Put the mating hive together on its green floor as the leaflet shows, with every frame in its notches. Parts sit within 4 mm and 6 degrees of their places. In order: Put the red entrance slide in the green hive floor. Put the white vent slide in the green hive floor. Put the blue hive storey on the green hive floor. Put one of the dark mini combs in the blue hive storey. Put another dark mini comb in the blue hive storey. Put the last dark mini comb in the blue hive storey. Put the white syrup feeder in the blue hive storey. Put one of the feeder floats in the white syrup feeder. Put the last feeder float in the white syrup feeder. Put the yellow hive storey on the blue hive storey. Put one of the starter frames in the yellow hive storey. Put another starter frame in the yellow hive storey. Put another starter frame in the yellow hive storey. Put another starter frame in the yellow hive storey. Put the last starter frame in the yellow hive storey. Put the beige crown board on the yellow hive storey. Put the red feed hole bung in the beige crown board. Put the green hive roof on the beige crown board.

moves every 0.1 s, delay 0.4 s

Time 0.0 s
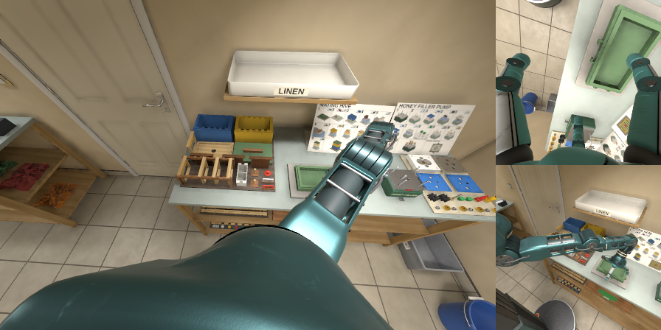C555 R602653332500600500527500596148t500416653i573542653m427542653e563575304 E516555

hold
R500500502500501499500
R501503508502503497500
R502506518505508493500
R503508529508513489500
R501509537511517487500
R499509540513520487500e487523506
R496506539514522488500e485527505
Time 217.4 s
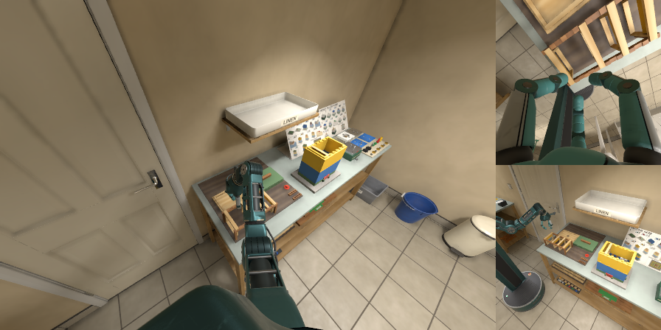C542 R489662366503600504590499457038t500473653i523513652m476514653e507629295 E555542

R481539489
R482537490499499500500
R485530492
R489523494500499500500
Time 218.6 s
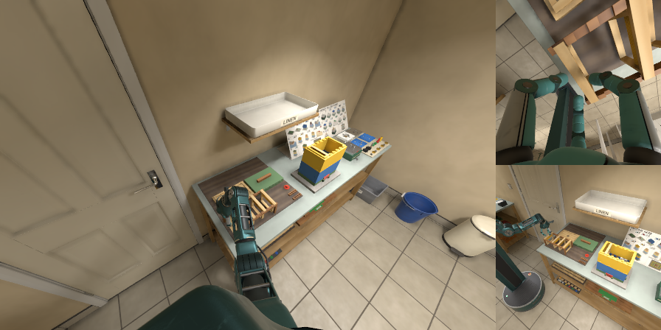C542 R476690359504600503592497460038t500473653i523513652m476514653e502636286 E555542

R499511500
R499513500
R500509500
hold
hold
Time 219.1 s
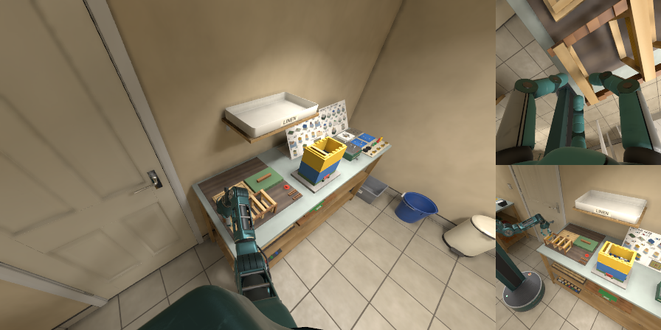C542 R476691359504600503592498460038t500473653i523513652m476514653e502636286 E555542

hold
Rt500505500i496498500m505497500
hold
Rt500505500i496498500m505497500
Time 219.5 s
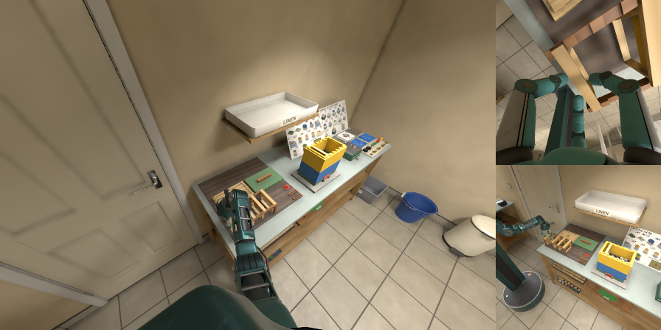C542 R476695359504600503592498460038t500473653i523513652m476514653e502636286 E555542

Rt500505500i496498500m505497499
Rt500505500i496498500m505497500
Rt500501499i499499499m502499499
Rt500503498i495497497m505497497
Rt500506497i490494495m508495495
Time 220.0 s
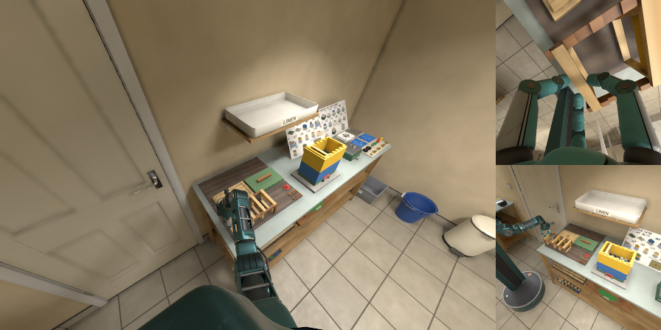C542 R476695359504600503592498460029t500478653i520512652m480511653e502636286 E555542

Rt500508497i488493494m510495495
Rt500506497
Rt500505498i487493494
Ri488493495m507497497
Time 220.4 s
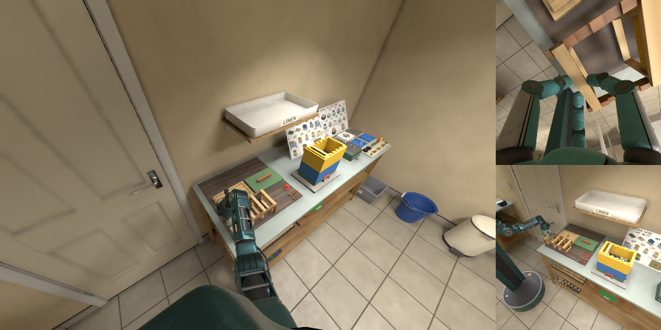C542 R476695359504600503592498460024t500481652i519511652m483510652e502636286 E555542

Rm507497497
Rm507497497
Rm507498497
R500495500m507498497
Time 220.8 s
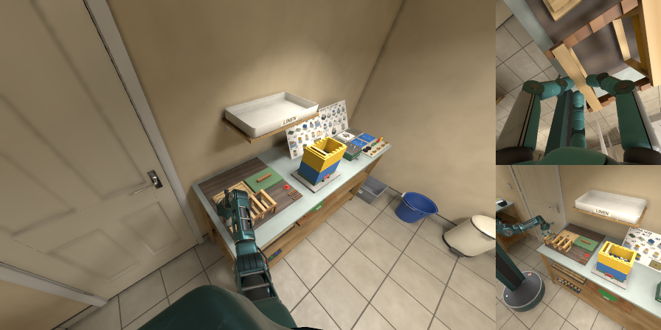C542 R476695359504600503592498460019t500484651i519511652m486508651e502636286 E555542

R500485500m507498497
R500475500m507498497
R500469500t500505498m508496497
R500467500
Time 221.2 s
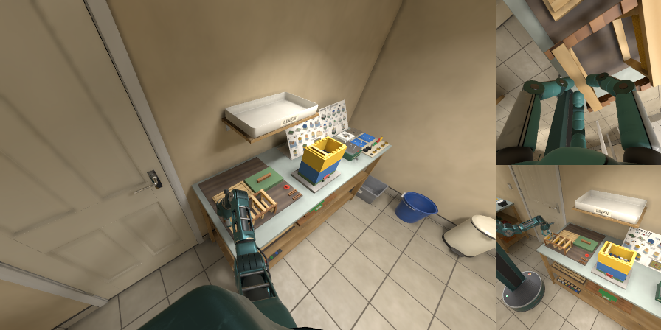C542 R476695359504600503592498460019t500484651i519511652m486508651e502636286 E555542

R500467500
R500466500
R500466500
R502467501
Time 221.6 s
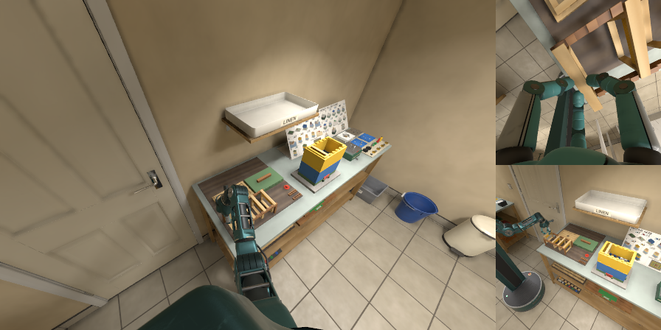C542 R476686359504600503592498460019t500484651i519511652m487508651e502636286 E555542

R505468503
R510468507
R515468510500501500500
R520466513
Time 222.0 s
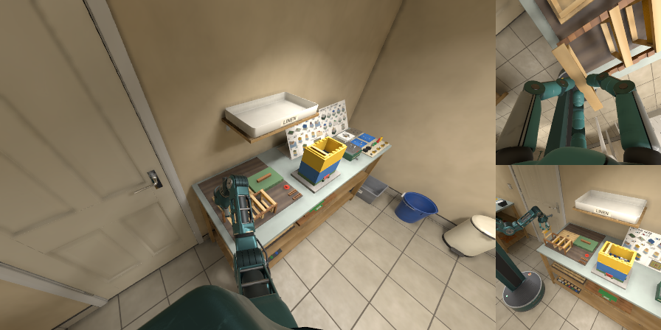C542 R476672359504600503592498460018t500485651i520511653m487507651e501634289 E555542

R523463516
R526459518
R527458518
R526458518500501499500
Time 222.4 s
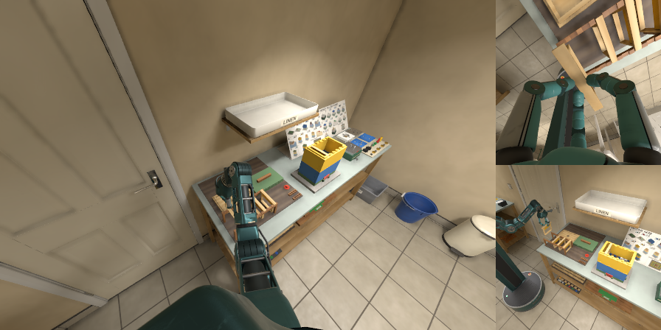C542 R480658362504600503591498459018t500485651i520511653m487507651e503629294 E555542

R525460517
R522465514
R516475510
R509485506
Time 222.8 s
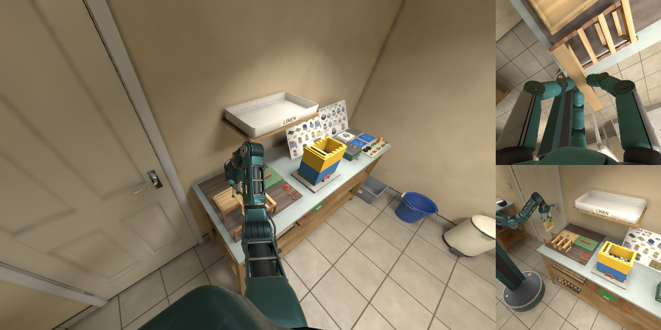C542 R490641369504600503591498459018t500485651i520511653m487507651e507618304 E555542

R503494503
hold
hold
hold
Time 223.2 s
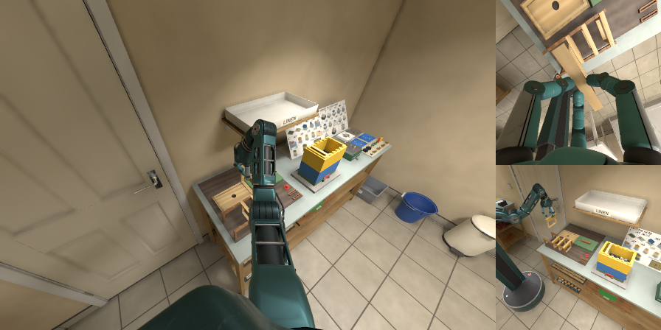C542 R499626375504600503591497458018t500485651i520511653m487507651e512606312 E555542

hold
hold
B504500500
B511500500
R501500500 B519500500
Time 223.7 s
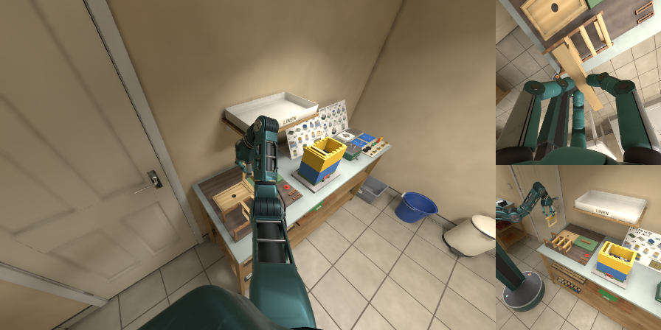C542 R500625376505600503591497458018t500485651i520511653m487507651e513604313 E555542

B527500500
B535500500
B543500501
B549500501
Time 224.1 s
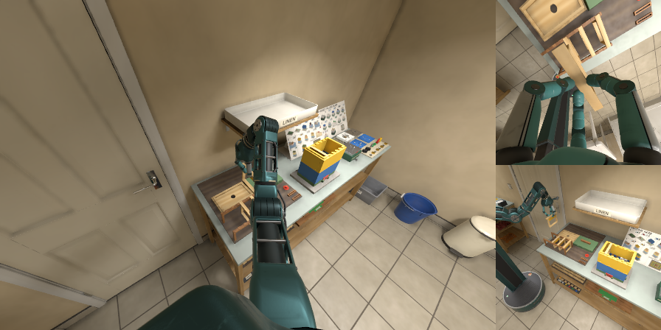C542 R501625377505600503591497458018t500485651i520511653m487507651e513604313 E555542

B554500501
B559500500
B564500500
B567500500
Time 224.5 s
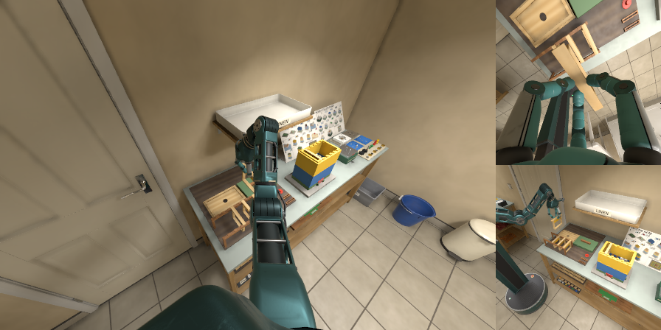C542 R500625376505600503591497458018t500485651i520511653m487507651e511604311 E555542

B570500501
B572500501
B573500501
B572500500
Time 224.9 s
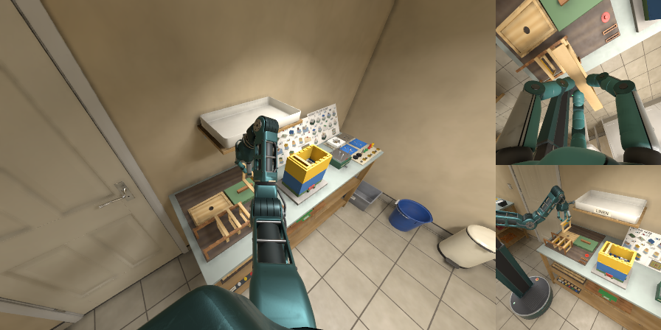C542 R500625376505600503591497458018t500485651i520511653m487507651e510604311 E555542

B572500500
B570500501
B567500501
B563500500
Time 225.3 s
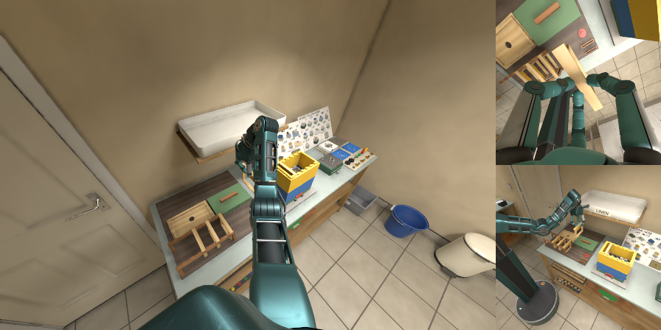C542 R500625376505600503591497458018t500485651i520511653m487507651e509604310 E555542

B560500500
B555500500
R499499499 B548500501
B541500500
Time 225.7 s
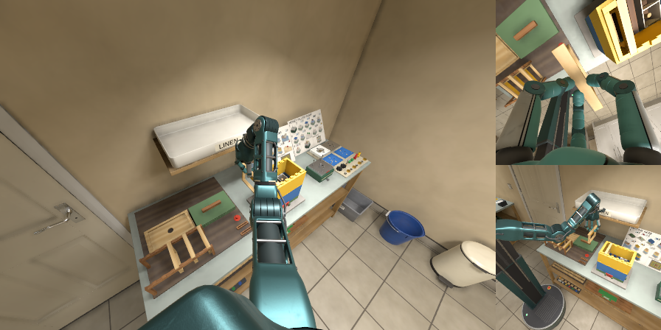C542 R500625376504600503591497458018t500485651i520511653m487507651e509604310 E555542

B535500500
B528500500
B520500501
B511500500
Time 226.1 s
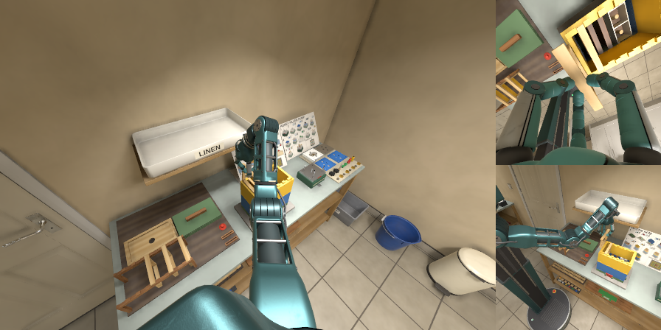C542 R500625376504600503591497458018t500485651i520511653m487507651e510604311 E555542

hold
hold
R502499502501500499500 B500500500
R508500508501500498500
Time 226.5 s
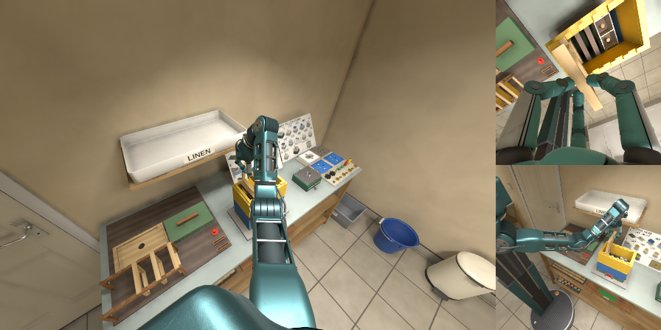C542 R500625376504600503591497458018t500485651i520511653m487507651e511604312 E555542

R513503512501500498500
R513506512501500498500
R508508507
R502508502
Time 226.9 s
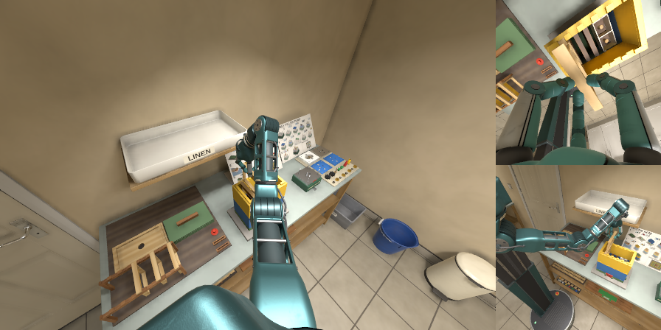C542 R502625378505600504591497458018t500485651i520511653m487507651e514604313 E555542

R499506499
hold
hold
hold
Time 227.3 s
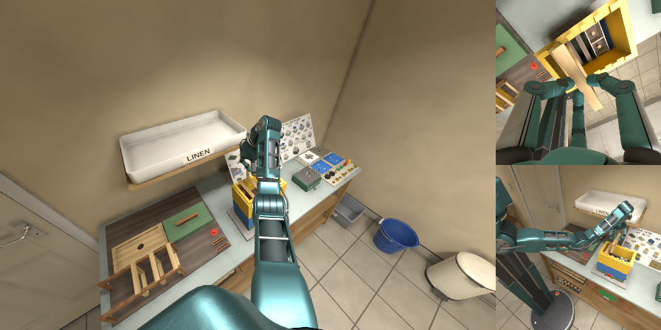C542 R505628381507600504591495458018t500485651i520511653m488507651e514602313 E555542

hold
hold
R500503500500500499500
R501508501
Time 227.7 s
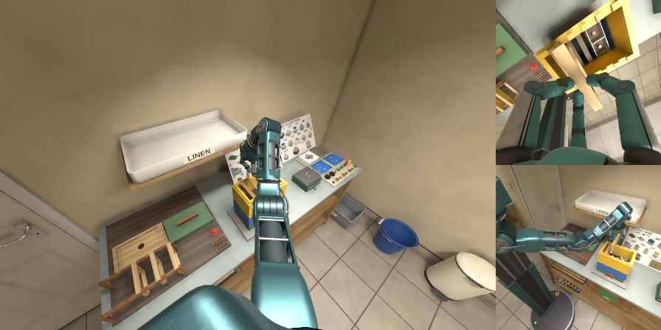C542 R505629381508600505591495458018t500485651i520511653m488507651e515603314 E555542

R501515501
R501520501
R501526500
R500529500
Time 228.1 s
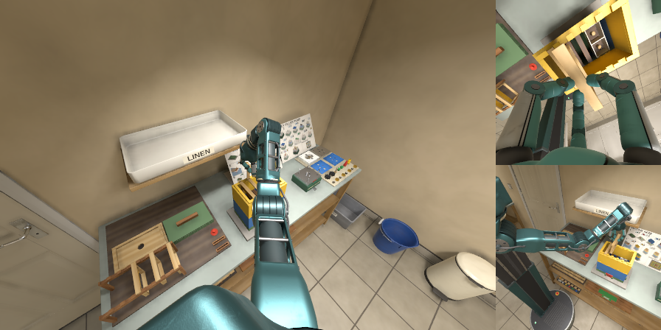C542 R505630381508600505591494458018t500485651i520511653m488507651e514603313 E555542

R500531499
R500530499
R500526499
R500519500
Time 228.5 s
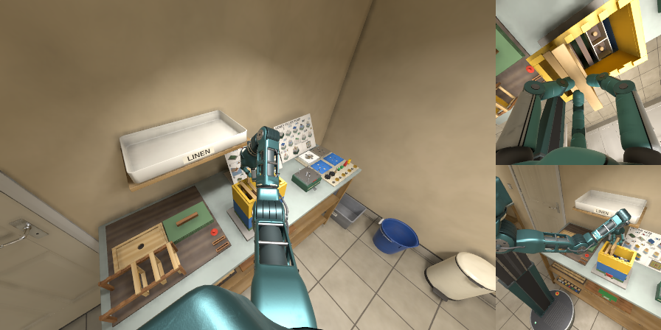C542 R506639382508600504591494458018t500485651i520511653m488507651e514606312 E555542

R500511500
hold
hold
hold
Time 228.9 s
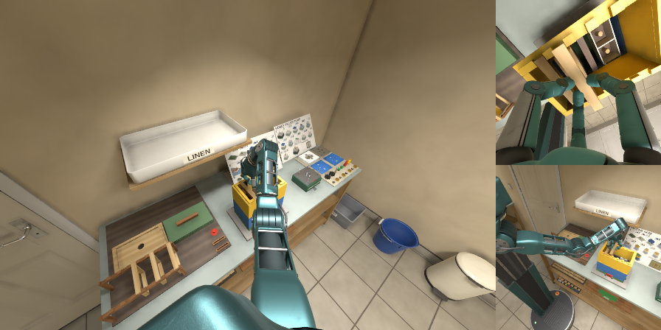C542 R506651381508600505591494458018t500485651i520511653m488507651e514612309 E555542

hold
R499501500500499501500
R499504500
R500506500
R500507500
R500506500
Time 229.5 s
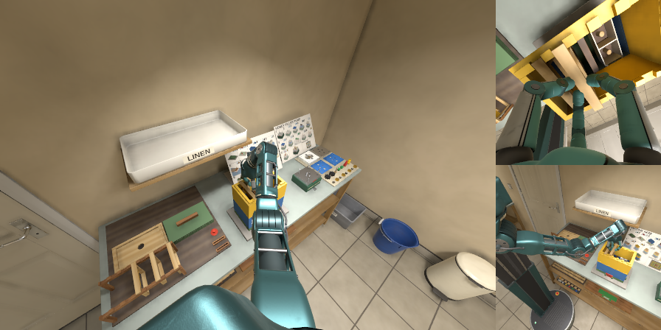C542 R506653381508600505591494458018t500485651i520511653m488507651e514613308 E555542

R500505500
hold
hold
hold
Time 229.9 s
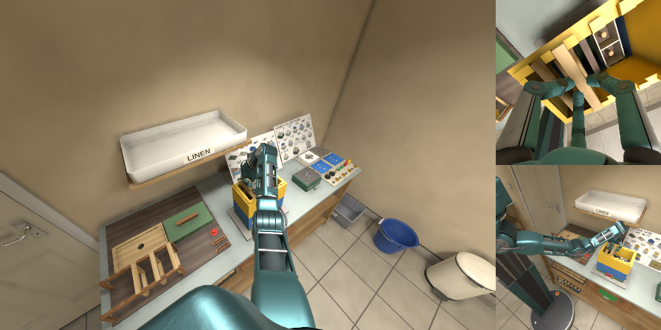C542 R505655382507600505591495459018t500485651i519511652m487507651e514613308 E555542

Rt500502499i489494495m505497497
Rt500498500i494496497m500500499
Rt500493501i499499499m494503501
Rt500492502i501500500m492504502
Rt500492502m492505502
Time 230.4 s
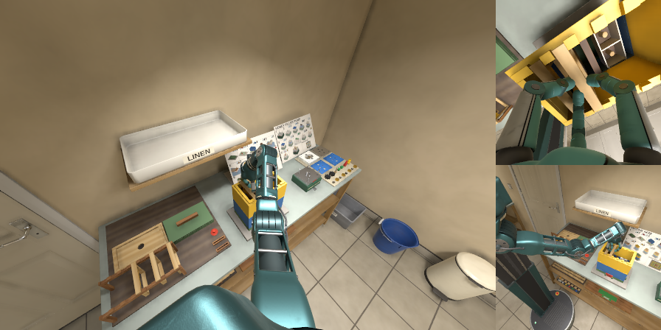C542 R505656382508600505591495459018t500485651i520511653m488507651e514613308 E555542

Rm493504501
Rt500498500
Rm494503502
Rt500501500
hold
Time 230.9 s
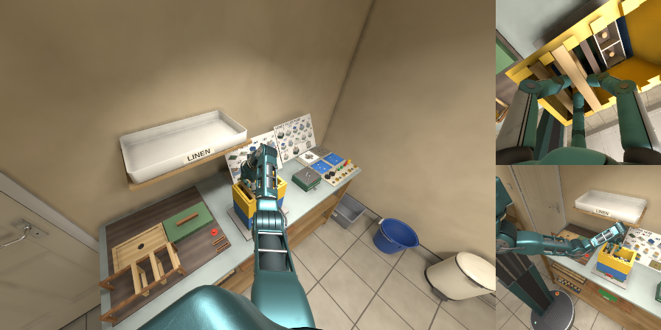C542 R505656382508600505591495459028t500477652i520512653m482510652e514613308 E555542

Rm495503502
R499498498t500497500i503502500m492505501
R499493498
R498488498m492505501
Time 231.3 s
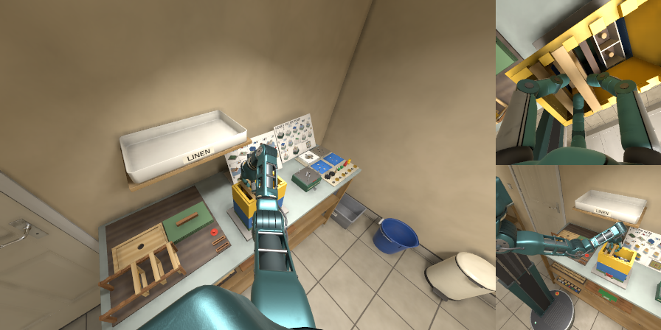C542 R505656382508600505591495459031t500476652i520512653m480512652e514613308 E555542

R498485498
R498485498500501501500m498501501
R497487498500501502500m501500500
R498491498500500502500m504498499
Rm504497499
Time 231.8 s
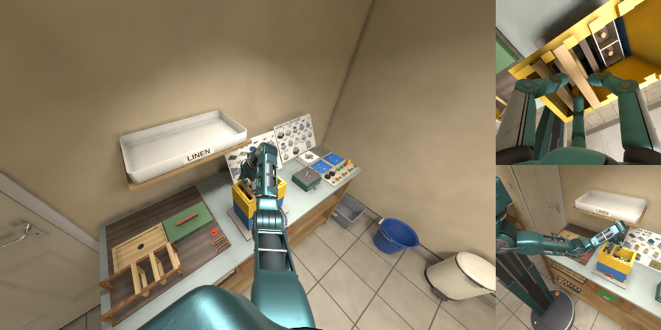C542 R505653381508600505591495459039t500473653i523513653m474515653e514613308 E555542

hold
Rm502499500
hold
hold
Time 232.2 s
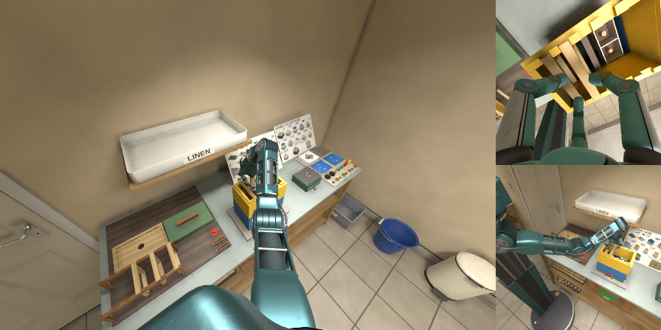C542 R504648381506600505591497459040t500473653i523513653m473515653e514612309 E555542

hold
hold
hold
hold
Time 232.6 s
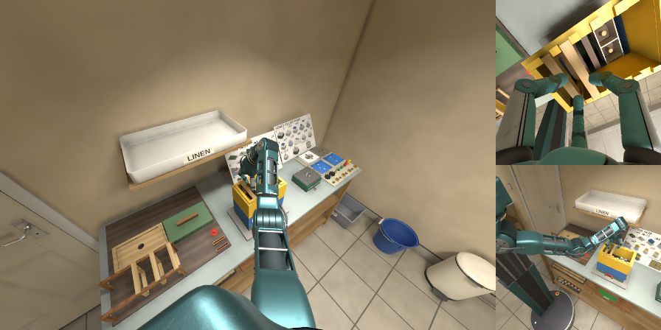C542 R504648381505600505591497459037t500473653i523513653m476514653e514612308 E555542

hold
hold
hold
hold
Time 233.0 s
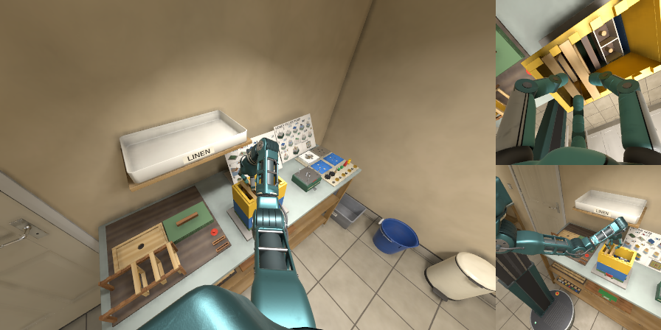C542 R504648381505600505591497459037t500473653i523513653m476514653e514612309 E555542

hold
hold
hold
hold
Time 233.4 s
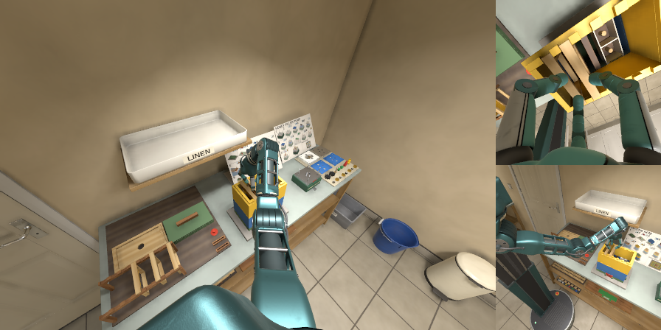C542 R504648381505600505591497459037t500473653i523513653m476514653e514612309 E555542

hold
hold
hold
B499500500
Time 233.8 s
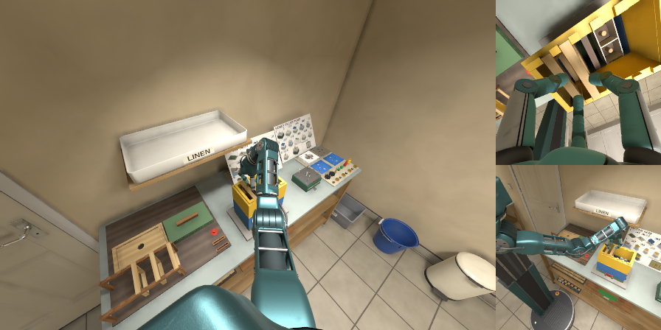C542 R504648381505600505591497459037t500473653i523513653m476514653e514612309 E555542

B495500500
B487500500
B477500500
R497498498 B469500500
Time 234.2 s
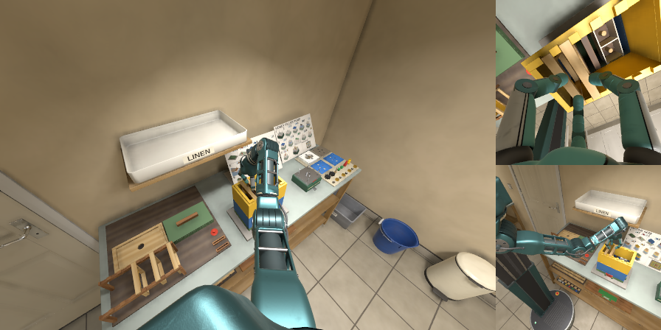C542 R504648381505600505591497459037t500473653i523513653m476514653e514612309 E555542

B461500500
B454500500
B447500500
B442500500
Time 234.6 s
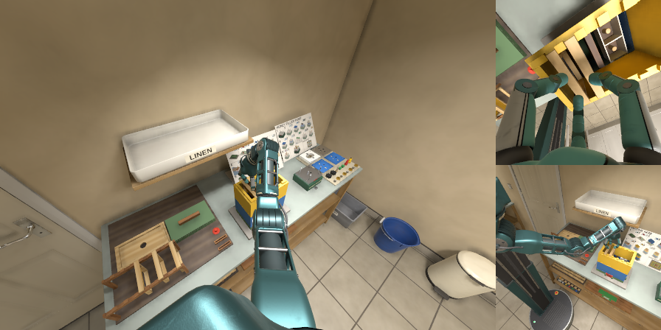C542 R504648380505600504591497459037t500473653i523514653m476514653e513612307 E555542

B437500499
B434500499
B430500500
B429500500
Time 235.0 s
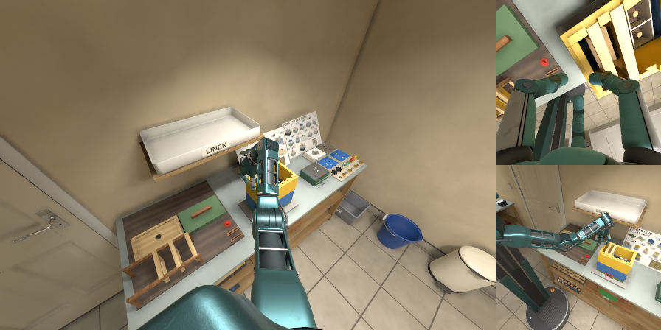C542 R504648381505600505591497459037t500473653i523514653m476514653e514612308 E555542

B428500500
B428500500
B430500500
B433500500
